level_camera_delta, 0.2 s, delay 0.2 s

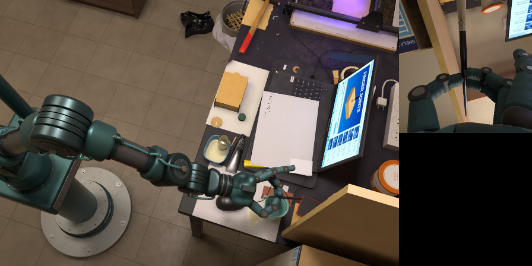R 216 1024 234, 96 25 -14, 19 -21 96, 3, tips 0 -13 128, 35 80 145, 12 8 131, -12 8 131, -35 80 145. Camera 1296, 0 92 38, 100 0 0

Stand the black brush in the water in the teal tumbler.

R537505492489498493497t500505497i500500500m500495498r500495498l500500500
